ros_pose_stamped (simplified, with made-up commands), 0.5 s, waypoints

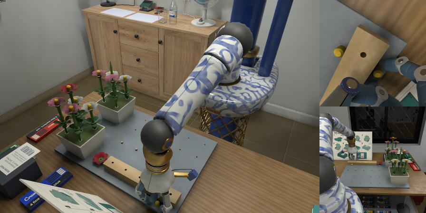R 655 51 811, 0 0 -100, 100 2 0, 38, tips 0 27 101, 23 13 146, -23 13 146. Base. Camera 968 263 1426, -67 -44 -60, -54 84 -1
pose: {position: {x: 0.6549, y: 0.0514, z: 0.8113}, orientation: {x: -0.701, y: -0.713, z: 0.002, w: 0.000}}
gripper: {position: 0.0377}
thumb: {thumb_x: 0.0000, thumb_y: 0.0272, thumb_z: 0.1008}
index: {index_x: 0.0232, index_y: 0.0132, index_z: 0.1463}
middle: {middle_x: -0.0231, middle_y: 0.0133, middle_z: 0.1464}
base: {forward: 0.0000, left: 0.0000, turn_left: 0.000}

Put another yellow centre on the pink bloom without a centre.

pose: {position: {x: 0.6545, y: 0.0514, z: 0.8121}, orientation: {x: -0.696, y: -0.718, z: -0.001, w: 0.000}}
gripper: {position: 0.0301}
thumb: {thumb_x: 0.0000, thumb_y: 0.0282, thumb_z: 0.1014}
index: {index_x: 0.0170, index_y: 0.0103, index_z: 0.1487}
middle: {middle_x: -0.0169, middle_y: 0.0105, middle_z: 0.1488}
base: {forward: 0.0003, left: -0.0002, turn_left: -0.001}
